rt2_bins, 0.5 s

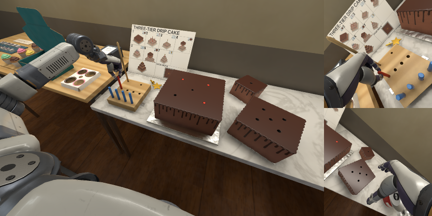R 468 -303 348, 0 0 -100, 100 0 0, 96, tips 15 -12 123, 21 106 124, 4 106 125, -13 107 122, -28 104 102. L 573 461 119, 0 0 -100, -96 27 0, 1, tips 15 -34 125, 16 -57 126, 6 -43 71, -10 -40 63, -21 -40 58. Base. Camera 123 29 507, 62 24 -74, 36 -93 0

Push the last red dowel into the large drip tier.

0 128 128 128 128 128 128 0 128 128 128 128 128 128 128 128 128 128 128 128 128 128 128 128 126 190 128 128 128 255 128 128 128 128 127 128 128 128 124 128 128 125 128 127 125 128 128 128
